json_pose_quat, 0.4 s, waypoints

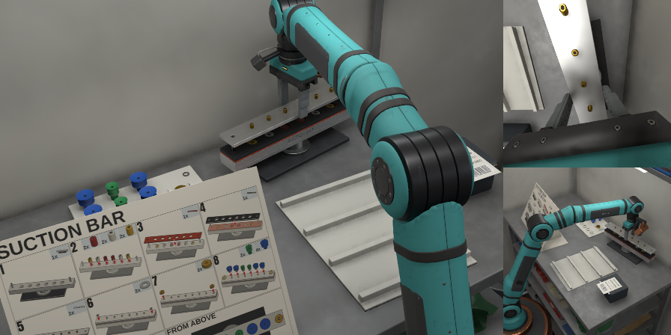R 793 -326 124, 0 0 -100, 100 -4 0, 56. Base. Camera -109 515 849, 64 -50 -59, -64 -76 -4
{"arm": {"position": [0.793, -0.326, 0.124], "rotation": [0.001, -0.720, -0.694, -0.001], "gripper": 0.056}, "base": [0.000, 0.000, 0.000]}

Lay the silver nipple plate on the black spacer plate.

{"arm": {"position": [0.793, -0.326, 0.118], "rotation": [0.001, -0.720, -0.694, 0.000], "gripper": 0.046}}
